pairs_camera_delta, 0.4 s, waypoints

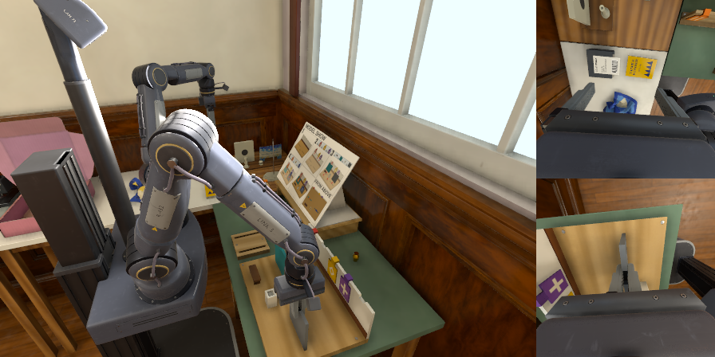R 76 334 693, 3 87 50, -95 18 -25, 7. L -273 -281 1323, 3 87 49, 31 46 -83, 110. Base. Camera 719, -3 -87 -49

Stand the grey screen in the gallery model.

R: position x=+0 y=+0 z=+0 grip=+13 | L: position x=+0 y=+0 z=+0 | base forward=+0 left=-1 turn_left=+0.0
